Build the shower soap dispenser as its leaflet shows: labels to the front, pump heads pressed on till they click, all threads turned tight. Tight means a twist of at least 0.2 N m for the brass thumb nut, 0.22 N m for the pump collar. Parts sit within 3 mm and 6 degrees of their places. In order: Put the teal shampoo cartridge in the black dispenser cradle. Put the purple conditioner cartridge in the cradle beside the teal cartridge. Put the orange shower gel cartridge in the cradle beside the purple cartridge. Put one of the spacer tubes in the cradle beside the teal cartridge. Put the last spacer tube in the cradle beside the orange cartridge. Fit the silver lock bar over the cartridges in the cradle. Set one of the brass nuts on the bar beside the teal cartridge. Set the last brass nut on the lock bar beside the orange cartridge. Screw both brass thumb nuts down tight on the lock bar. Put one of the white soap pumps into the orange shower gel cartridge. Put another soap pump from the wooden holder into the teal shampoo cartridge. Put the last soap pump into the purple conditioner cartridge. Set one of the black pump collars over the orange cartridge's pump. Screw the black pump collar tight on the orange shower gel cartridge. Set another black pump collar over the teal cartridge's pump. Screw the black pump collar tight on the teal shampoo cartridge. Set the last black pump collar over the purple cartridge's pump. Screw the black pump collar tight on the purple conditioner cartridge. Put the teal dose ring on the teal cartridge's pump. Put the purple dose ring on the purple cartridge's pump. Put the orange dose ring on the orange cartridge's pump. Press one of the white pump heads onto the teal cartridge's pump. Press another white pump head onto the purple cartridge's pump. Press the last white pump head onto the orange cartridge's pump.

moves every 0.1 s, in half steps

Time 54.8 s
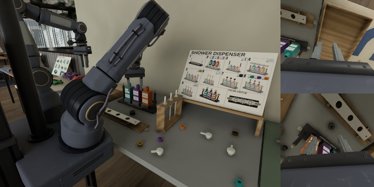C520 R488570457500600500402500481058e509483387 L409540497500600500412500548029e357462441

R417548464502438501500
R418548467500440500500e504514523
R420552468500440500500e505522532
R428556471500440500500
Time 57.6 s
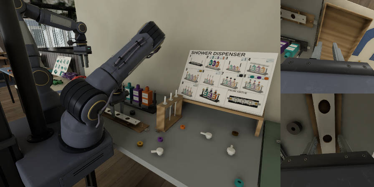C520 R465603448500600500437500423058e509496405 L409540497500600500412500548029e357461441

hold
hold
hold
hold
hold
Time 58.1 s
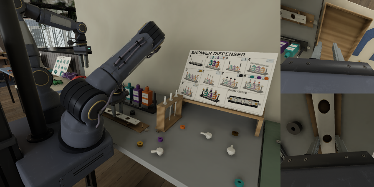C520 R465603448500600500437500423043e509496405 L409540497500600500412500548029e357461441

R502476501
R508452507e507484475
R518434526e510484474
R530426546
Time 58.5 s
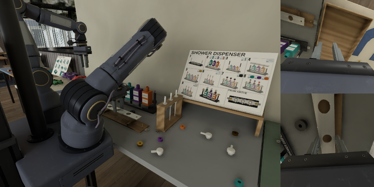C520 R467594451500600500437500423043e510493401 L409540497500600500412500548029e357461441

R537426559
R540432564
R541434567
R543436568
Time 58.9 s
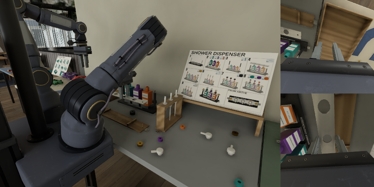C520 R476579465500600499437499423043e509492401 L409540497500600500412500548029e357461441

R544438566e495514519
R544438566
R535450554
R525460542
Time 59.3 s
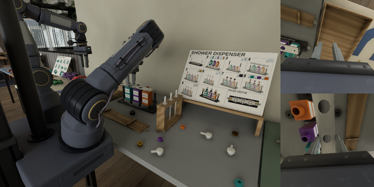C520 R484567478500600499437499423043e507495406 L409540497500600500412500548029e357461441

R516478521
R507492505
hold
hold
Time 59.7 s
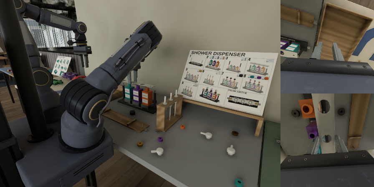C520 R487564482500600500437500423043e506495407 L409540497500600500412500548029e357461441

R515504516
R530510535
R536514541500502500500
R535512539
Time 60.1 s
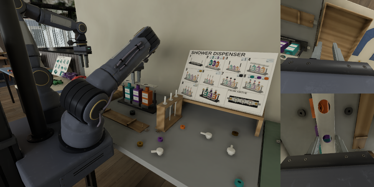C520 R493566490500600499436499423043e505500412 L409540497500600500412500548029e357461441

R519510522
R504510506
R501508498
R501508498
